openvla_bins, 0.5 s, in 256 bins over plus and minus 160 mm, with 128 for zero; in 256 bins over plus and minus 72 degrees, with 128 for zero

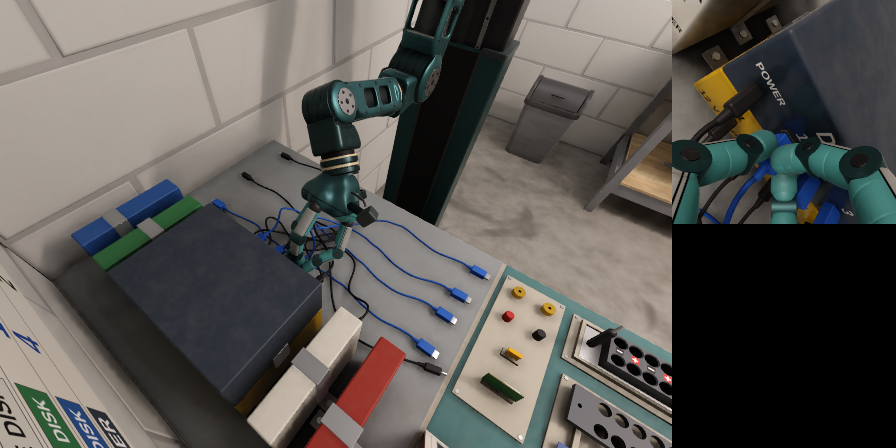R -61 59 506, -49 87 12, -87 -47 -15, 4, tips 0 -14 152, -1 0 144, -14 8 152. Base. Camera 542, 3 -64 -77

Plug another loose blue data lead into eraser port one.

128 129 129 128 128 128 0 128 128 128 128 128 128 128 128 128 128 128 128
